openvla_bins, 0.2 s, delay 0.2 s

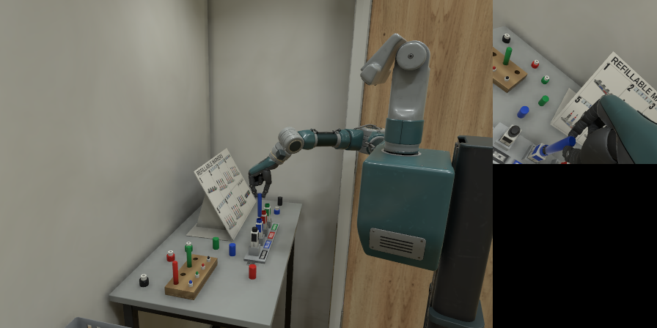R 46 106 1204, 1 96 27, -97 -6 23, 4, tips 15 32 124, 16 57 126, 7 45 63, -10 42 56, -22 42 51. Base. Camera 617, 1 -97 -26

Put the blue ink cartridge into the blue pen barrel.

128 131 129 128 128 128 0 128 128 128 128 128 128 128 128 128 128 128 128 128 128 128 128 128 128
